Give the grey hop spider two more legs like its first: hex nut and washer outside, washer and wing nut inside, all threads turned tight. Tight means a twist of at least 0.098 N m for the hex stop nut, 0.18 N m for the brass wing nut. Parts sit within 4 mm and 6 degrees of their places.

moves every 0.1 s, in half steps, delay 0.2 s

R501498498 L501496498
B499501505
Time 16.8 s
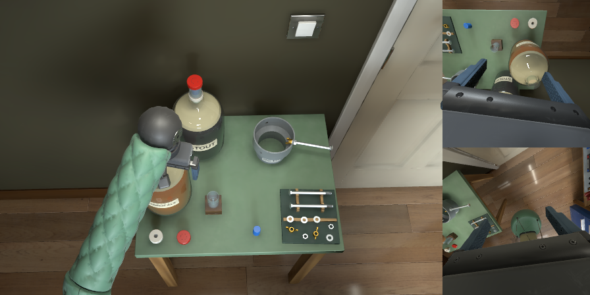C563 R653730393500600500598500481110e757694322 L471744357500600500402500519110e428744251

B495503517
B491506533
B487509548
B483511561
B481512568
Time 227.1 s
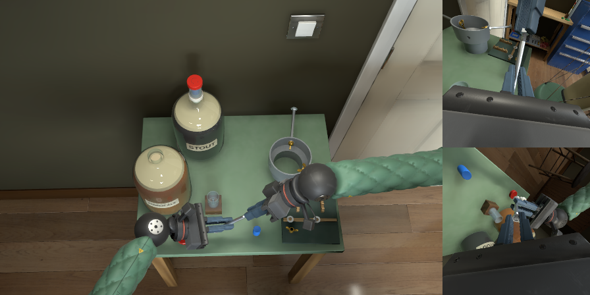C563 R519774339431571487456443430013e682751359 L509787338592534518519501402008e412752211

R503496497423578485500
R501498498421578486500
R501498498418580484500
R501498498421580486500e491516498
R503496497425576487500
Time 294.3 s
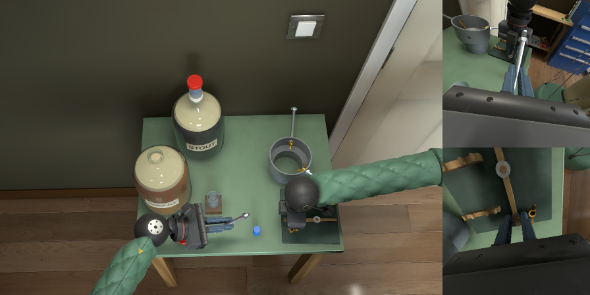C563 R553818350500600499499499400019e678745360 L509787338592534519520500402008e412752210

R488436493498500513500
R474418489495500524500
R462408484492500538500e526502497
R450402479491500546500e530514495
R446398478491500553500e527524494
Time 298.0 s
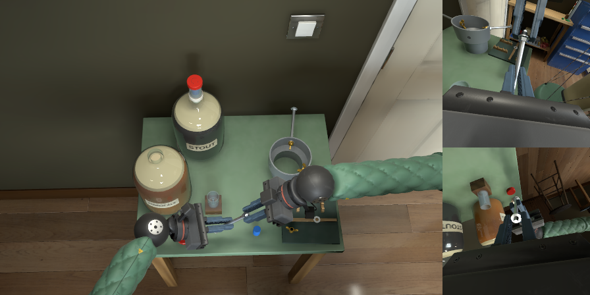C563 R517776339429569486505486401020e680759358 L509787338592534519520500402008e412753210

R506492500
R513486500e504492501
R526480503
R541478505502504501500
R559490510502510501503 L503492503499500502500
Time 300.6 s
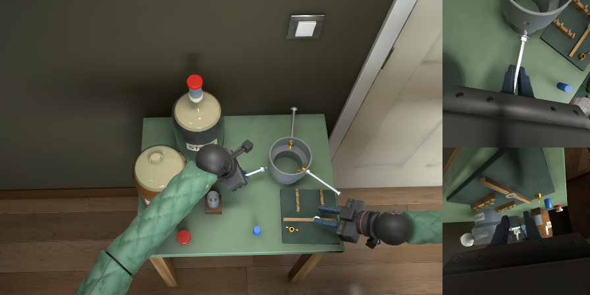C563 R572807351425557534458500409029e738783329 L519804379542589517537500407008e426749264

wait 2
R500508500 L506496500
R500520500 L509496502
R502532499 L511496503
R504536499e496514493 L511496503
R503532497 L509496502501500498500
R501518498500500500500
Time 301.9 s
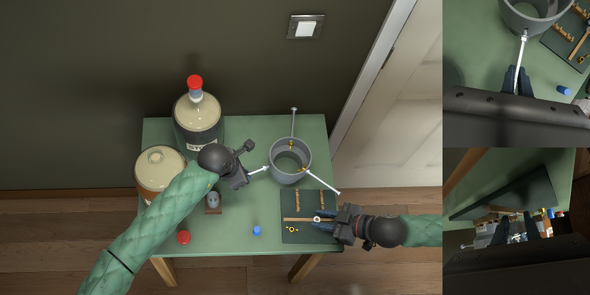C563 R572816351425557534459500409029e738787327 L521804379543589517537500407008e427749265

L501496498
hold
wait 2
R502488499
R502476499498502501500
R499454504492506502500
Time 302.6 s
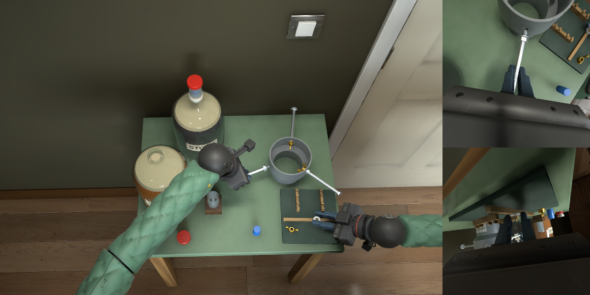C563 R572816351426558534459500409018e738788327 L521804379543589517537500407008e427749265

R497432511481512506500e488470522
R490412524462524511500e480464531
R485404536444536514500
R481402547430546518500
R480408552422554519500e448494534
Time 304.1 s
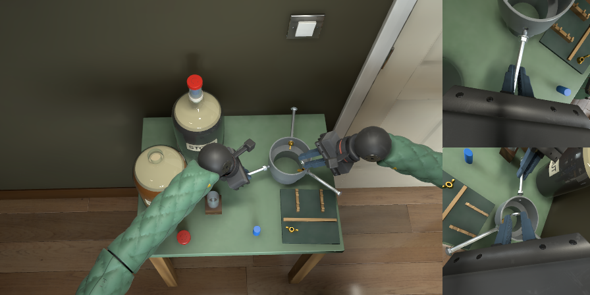C563 R558783383434574511449445566018e710784344 L521804380543589517537500407008e427749265

R467542516481518499500
R471534507494508500500
R482524501
R489512499
hold
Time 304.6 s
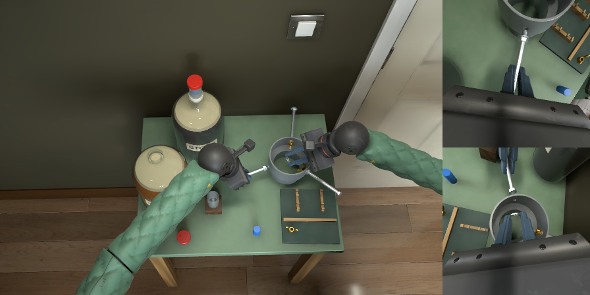C563 R550794388436576507466463587018e700790345 L521804379543589517537500407008e427749265

hold
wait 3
R504496499
hold
hold
hold
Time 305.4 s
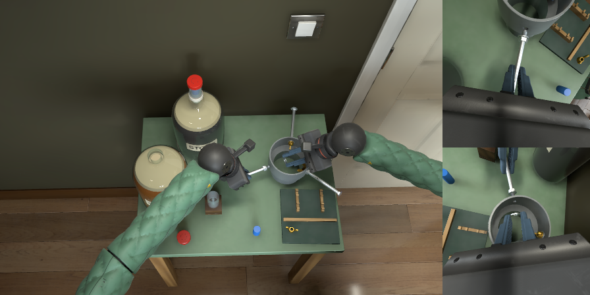C563 R550795388436576507466463586018e698791344 L521804379543589517537500407008e427749265

hold
L504496501501500502500
R498502499502502493500 L506496500
R494506500506506486500 L509496502
R489510499510510476500 L509498502
R487514498514512469500 L509498502
R485514498512512469500 L509496502
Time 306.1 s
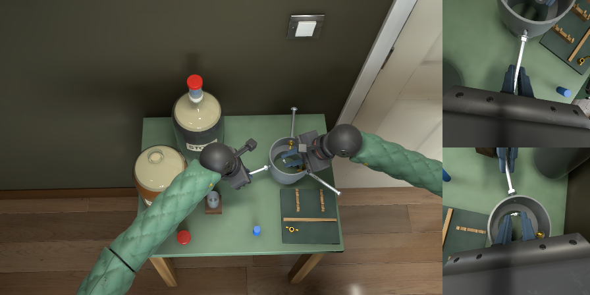C563 R549797389441580511466463586018e697789346 L522804380542589517537500407008e427749265

R487514500510510476500 L509494502
R490514501507506488500 L511496501
R494512502503502495500 L511496501
R496508499 L511496501
R493502498
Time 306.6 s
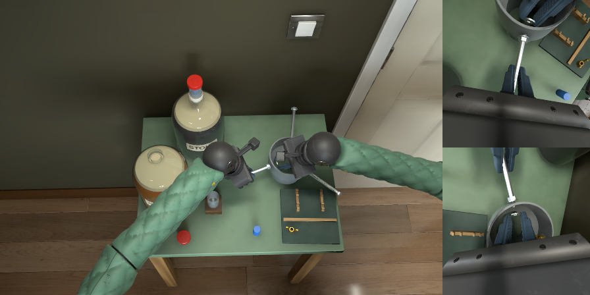C563 R545801389460589522465462586018e687783351 L524804381542589517537500407008e428749267

R493500496
R494498495
R496496495
R496496495
R497496497
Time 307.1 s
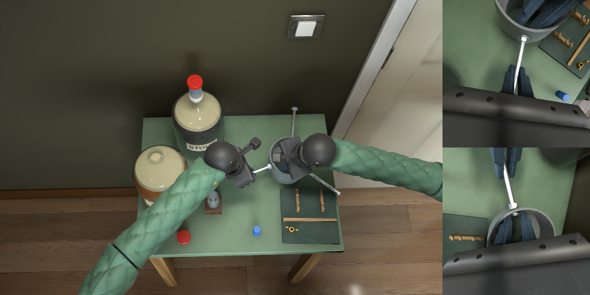C563 R543802389460589522465463586018e685783351 L525804381542589518537500407008e429749268

R497496497
hold
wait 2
R501496498500500500506
hold
hold
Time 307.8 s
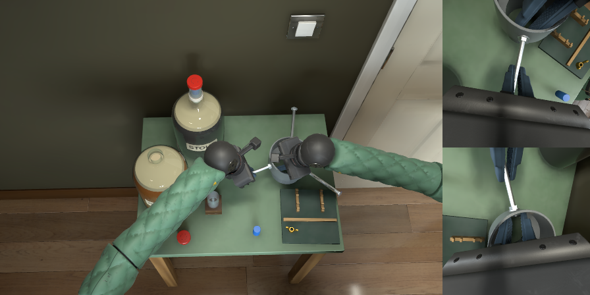C563 R542802388460589522465463586018e684783351 L525804381542589517537500407008e429749268

hold
R504496499
R509496502501500502500
R511496501
R511498501
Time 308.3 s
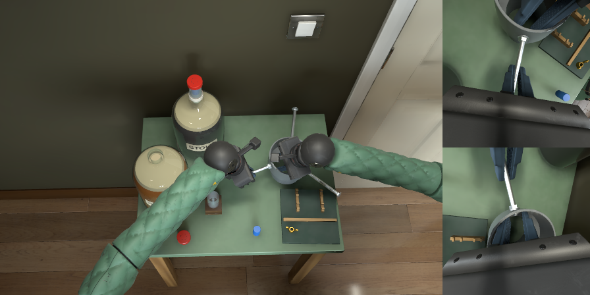C563 R542802388460589522465463586024e684783351 L525804381542589517537500407008e429749268

R508492498
R507484496
R512468492
R521454487e510478507
R528440481502498499500
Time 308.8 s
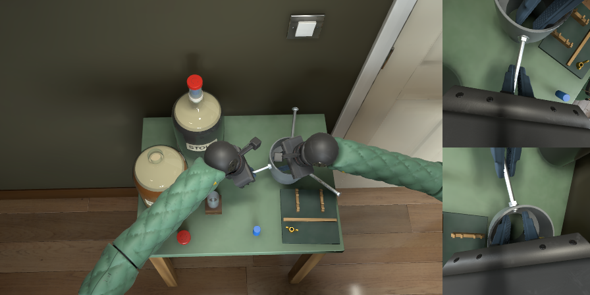C563 R544800388460589522465463586024e686783351 L525804381542589517537500407008e429749268

R529436477505496496500
R528444467515492487522
R521456452529484477500
R514472435540476465500
R509484424547472455500
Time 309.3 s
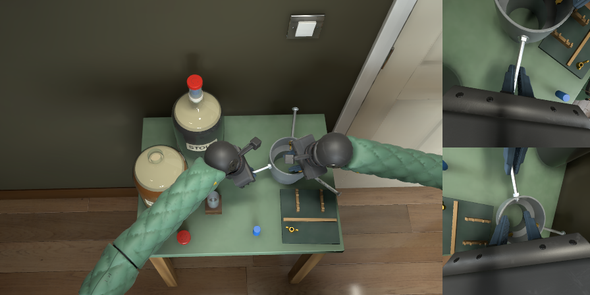C563 R551787382464589528460459582041e690775353 L525804381542589517537500407008e429750268

R508502421549470446500
R509516418547470440500e431424522
R509530418544472437500
R509542416540474432500
R507556419532478432500e386434510
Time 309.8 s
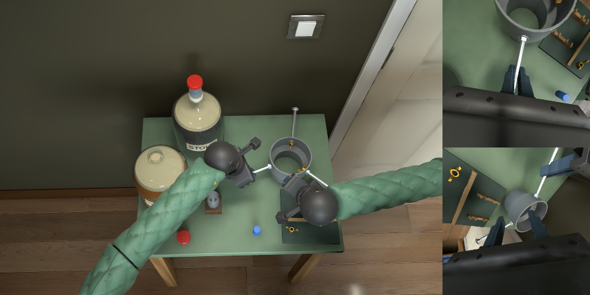C563 R553787363492581558422458547046e681757358 L525804381542589517537500407008e429750268

R507564425528484438500e372402504
R508562441521488450500e380396496 Le507506510
R506550465512494469500e407428490
R505536482504498484500e443454492
R504520493e471474494
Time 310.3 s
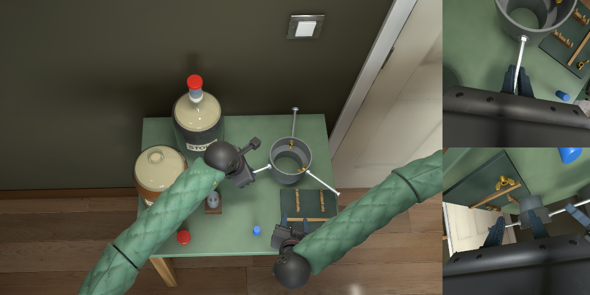C563 R554802345518559579403496526046e651735360 L525804381542589517537500407008e429750268

R503506497e489488497
Re493492498
R501498498
hold
hold
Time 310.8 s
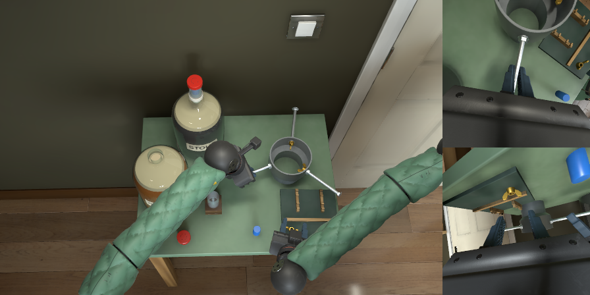C563 R555806344521558579403500525046e643726359 L525804381542589517537500407008e429750268

hold
R501508498e491500498
R501518498502502499500e478494496
R501530498e471488494
R501536498e469482493
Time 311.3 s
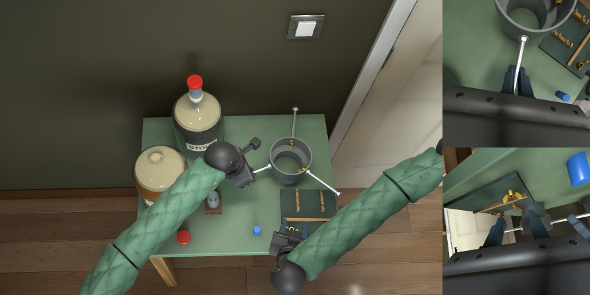C563 R554808344521558579403500525046e643726359 L525804381542589517537500407008e429750268

R502532499e471482492
R502518499e475484493
Re486494496
R503502497
hold
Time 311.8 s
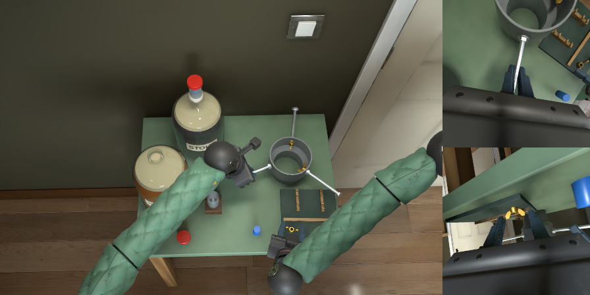C563 R554816344522557579403500526046e635720357 L525804381542589517537500407008e429749268

R501498498500500500460
R501498498500500500460
R501498498500500500460
R502496499500500500460
R502496499500500500490
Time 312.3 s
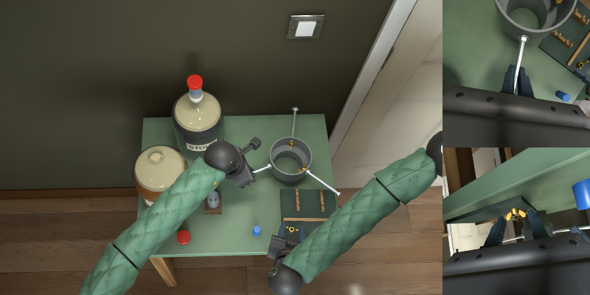C563 R554816344522557579403500526037e635720356 L525804381542589517537500407008e429750268

R502496499500500500490
R501498498500500500490
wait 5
R502488499
R502476499501500502500
R504458505498500507500
R504444513494502516500
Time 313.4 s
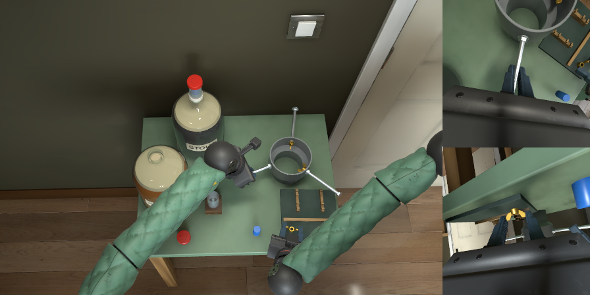C563 R554815344522557579403500526036e635720356 L525804381542589517537500407008e429750268

R505432532489502533500e593476512
R508432548482504547500e629486514
R509434560478504559500e658508512
R510442564472506562500e666530505
R509446566467508564500e666548497
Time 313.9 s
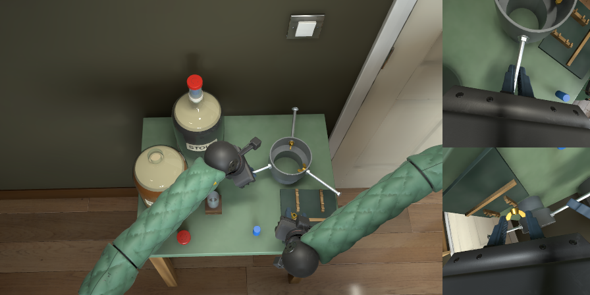C563 R555800351507569572407478530036e654713358 L525804381542589518537500407008e429750268

R507452567464510563500e654562490
R508462564461510559500e635570483 L501496498498500501500
R508470564456512557500e619574480
R508480564451512554500e600574477
R508486562450512550500e581572478
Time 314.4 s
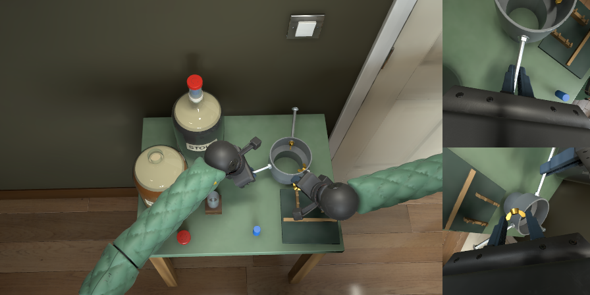C563 R557788369470582549433445550036e694724357 L525804381542589517537500407008e429750268

R507494560449512546500e563574479
R504498557449510540500
R496514545459508531500
R485524534471506521500
R476532517484504511500
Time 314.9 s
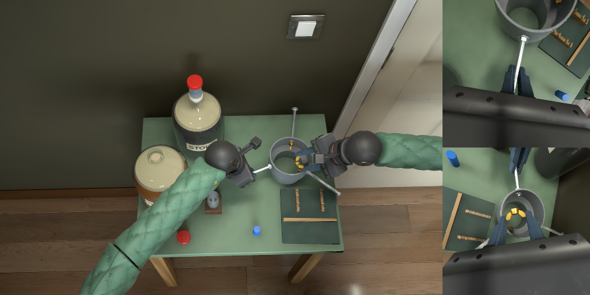C563 R558787385440578516462454580036e715740351 L525804381542589517537500407008e429750268

R473530508
R480522502498500501500
R487510500
R498502499
hold
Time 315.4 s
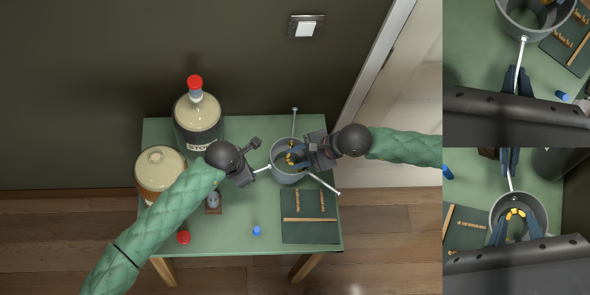C563 R552794389435575510466460585036e711750352 L525804381542589517537500407008e429750268

hold
hold
R498504499
R491512498
R484520501502500499500
R482520501e471508508
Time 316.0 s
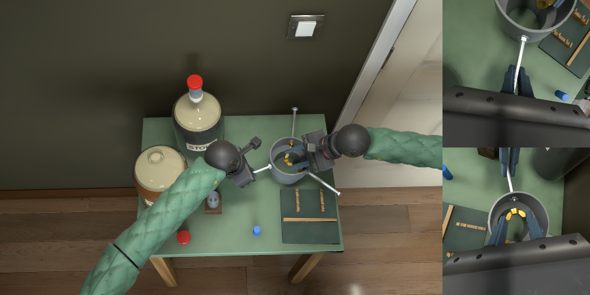C563 R551795389435575509466460585036e710750352 L525804381542589517537500407008e429750268

R482520501e471508508
R486516502e473516506
R489514499
R491506498
R493504496
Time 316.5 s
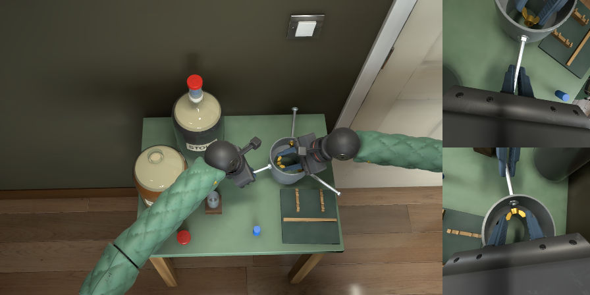C563 R547801390435576510466460585036e705752354 L525804381542589517537500407008e429750268

R493500496
R494498495
R497496497
R499496496
hold
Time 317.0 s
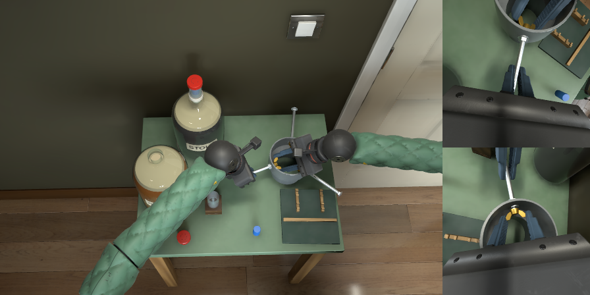C563 R544802389435575510466459585036e703753354 L525804381542589517537500407008e429749268

hold
R501496498498502499500
R501498498486502494500
R501498498472500489500
R501498498458500483500
R501498496451500481500
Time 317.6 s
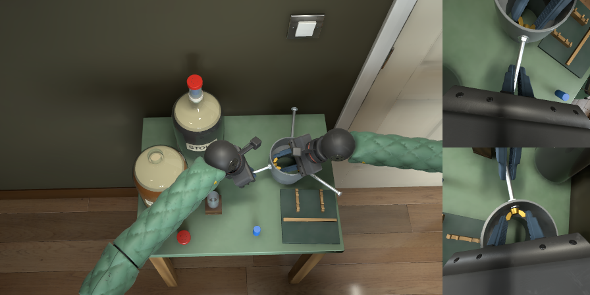C563 R544802389437577507466464587036e702753355 L525804381542589517537500407008e429749268

R501498496446500480500
R503498495448500480500
R505496494448500480500
R505496496453500481500
R505496496458500483500
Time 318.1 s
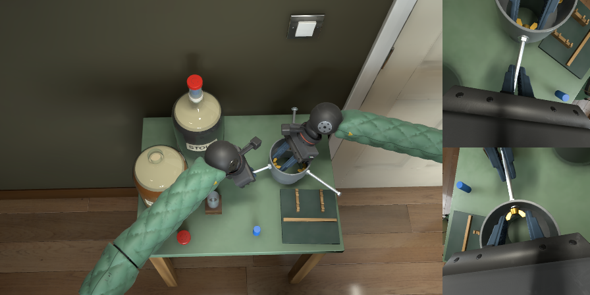C563 R544802389450582472463509592036e690754357 L525804381542589517538500407008e429749268

R508496498466498485500
R506496498481498491500
hold
hold
R506496498502500501510
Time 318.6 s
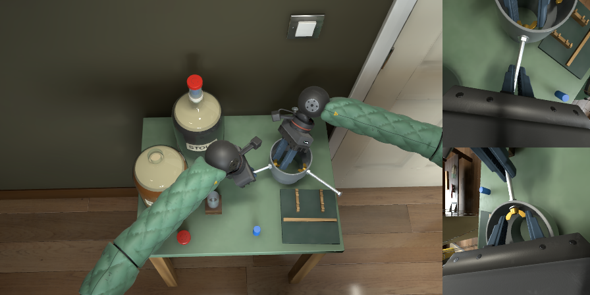C563 R545802388461574445467544583036e679756359 L525804381542589517538500407008e429749268

R506498498501500502507
R504498499500498500500
hold
R502494499504498499500
R504492499515498495500
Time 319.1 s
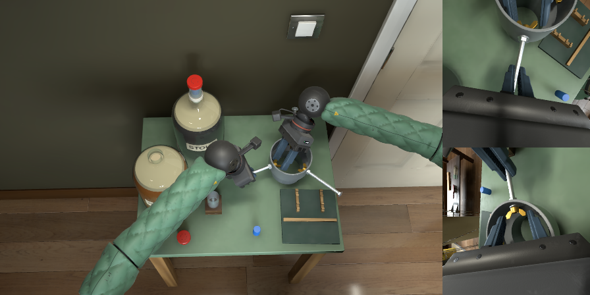C563 R545802388461574445467545583043e679756359 L525804381542589517537500407008e429749268

R504488499529496492500
R504486499540494488500
R504486501548494486500
R504488501551492483500
R504490501549492483500
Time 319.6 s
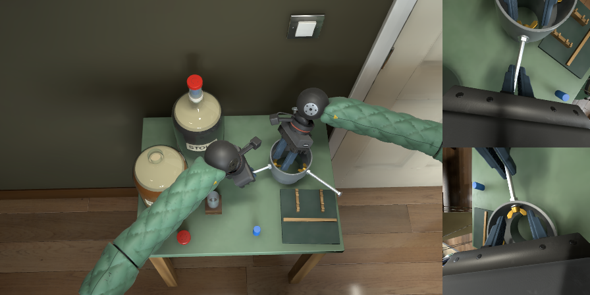C563 R545801388467585458466531589043e680749359 L525804381542589517537500407008e429749268

R504492501538494489500
R504494501525496493490
R505500496513498496500
R504504491
R502512491
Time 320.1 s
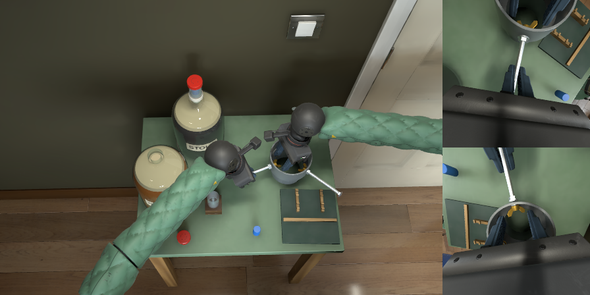C563 R546799389479597491463501593043e679734360 L525804381542589517537500407008e429749268

R501520498
R502522499
R503518497500500500477
R501504498
R502488499
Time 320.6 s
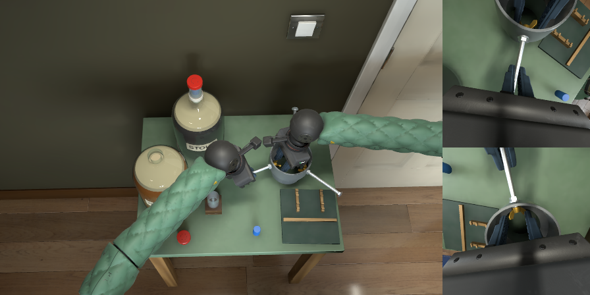C563 R546803388480598493463499593033e679736360 L525804381542589517537500407008e429749268

R501472502
R499466504
R496474509
R494486514
R493492519
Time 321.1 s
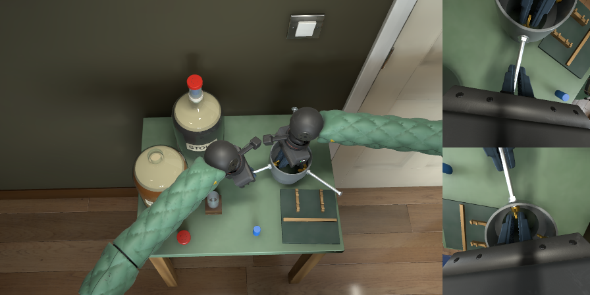C563 R546801389480598493463499593010e679734360 L525804381542589517537500407008e429749268

R495494518
R498490513
R501486504500502500500
R504484493
R509488481e502500499
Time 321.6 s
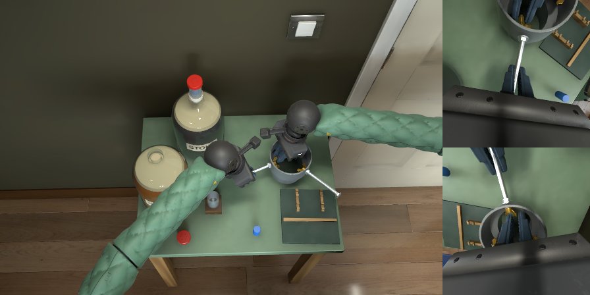C563 R544799393481598492462500593011e676734360 L524803381542589518539500408008e429749268

R513492473e504500499
R513496473500500500523e504504499 Le508506512
R509502483e500514500
R504494493e492506500
Le507508508
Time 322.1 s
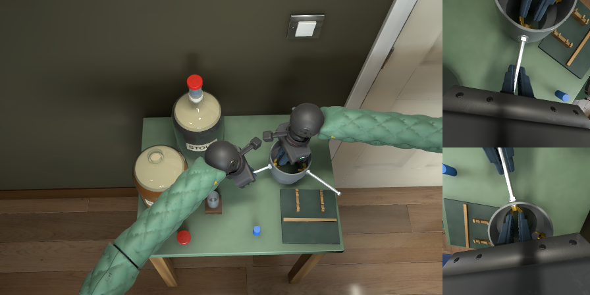C563 R546798388481598493463500593011e679732360 L525804381542589517537500407008e429750268

Re486508502
hold
hold
R502496499 L502494499502500499500
hold
